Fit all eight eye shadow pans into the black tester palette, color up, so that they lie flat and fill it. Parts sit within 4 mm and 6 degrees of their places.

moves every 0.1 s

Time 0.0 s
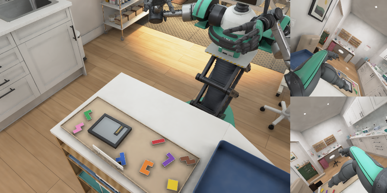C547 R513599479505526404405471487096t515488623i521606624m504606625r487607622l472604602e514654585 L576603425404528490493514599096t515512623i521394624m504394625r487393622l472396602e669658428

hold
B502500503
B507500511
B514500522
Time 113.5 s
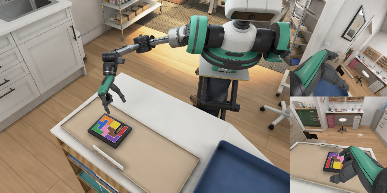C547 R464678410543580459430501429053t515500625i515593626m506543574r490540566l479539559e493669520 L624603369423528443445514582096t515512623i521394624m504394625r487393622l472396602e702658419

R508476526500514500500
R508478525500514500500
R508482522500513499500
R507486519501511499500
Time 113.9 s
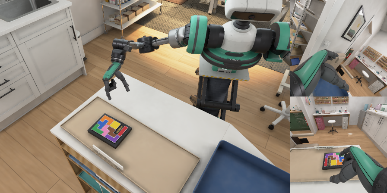C547 R466670419535580451418500443053t515500625i515593626m506543574r490540566l479539559e498674526 L624603369423528443445514582096t515512623i521394624m504394625r487393622l472396602e702658419

R505490513501508500500
R503493508500504500500
R502497504
hold
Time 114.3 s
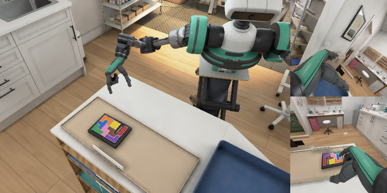C547 R468666424530580448413501451053t515500625i515593626m506543574r490540566l479539559e499676528 L624603369423528443445514582096t515512623i521394624m504394625r487393622l472396602e702658419

R500500500500500500500
hold
hold
hold
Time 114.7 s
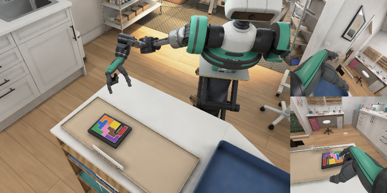C547 R468666424530580448413501451053t515500625i515593626m506543574r490540566l479539559e499676528 L624603369423528443445514582096t515512623i521394624m504394625r487393622l472396602e702658419

hold
hold
hold
hold
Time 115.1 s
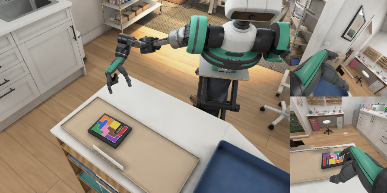C547 R468666424530580448413501451053t515500625i515593626m506543574r490540566l479539559e499676528 L624603369423528443445514582096t515512623i521394624m504394625r487393622l472396602e702658419

done
